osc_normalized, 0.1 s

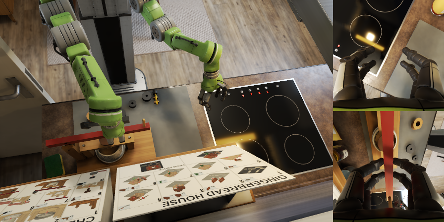R 661 -14 269, -9 0 -100, -100 0 9, 14, tips 19 -15 146, 18 15 146, -18 15 146, -18 -15 146. L 555 418 148, 40 18 -90, 43 -90 0, 61, tips 18 39 147, 18 -38 147, -18 -39 147, -18 38 147. Base. Camera 934 41 1057, -37 16 -91, 20 97 9

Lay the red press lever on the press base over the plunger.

[0.001, 0.002, -0.011, -0.009, -0.004, 0.000, 1.00, 0.000, 0.000, 0.000, 0.000, 0.000, 0.000, 0.000, 0.000, 0.000, 0.000, 0.000, 0.000, 0.000, 0.000, 0.000, 0.000, 0.000, 0.000, 0.04, 0.000, 0.000, 0.000, 0.000, 0.000, 0.000, 0.000, 0.000, 0.000, 0.000, 0.000, 0.000, 0.000, 0.000, 0.000]
